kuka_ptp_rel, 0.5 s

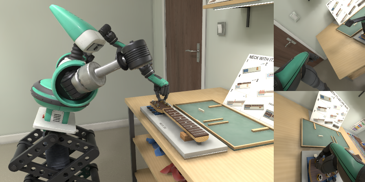R joints 137 34 -110 118 76 -91 117, 518 -95 67, 1 2 -100, 82 -57 0, 2, tips 14 35 125, 16 58 125, 6 45 62, -10 43 56, -22 42 51. L joints 113 76 -47 136 93 -104 58, 403 230 224, 0 0 -100, -100 0 0, 96, tips 15 12 123, 21 -106 124, 4 -106 125, -13 -107 122, -28 -104 102. Torso joints 114. Base. Camera 88 -1277 432, 24 94 -25, 97 -26 -5

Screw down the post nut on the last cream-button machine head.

R: PTP_REL {A1 2.98, A2 -14.49, A3 -7.22, A4 -18.86, A5 24.21, A6 -9.64, A7 31.21}
R: GRIP(0.0)
R: SET_thumb({thumb_x -1.1, thumb_y -8.0, thumb_z 2.8})
R: SET_index({index_x -1.1, index_y 5.7, index_z 1.8})
L: PTP_REL {A1 0.13, A2 -0.25, A3 0.01, A4 -0.04, A5 -0.01, A6 -0.21, A7 0.15}
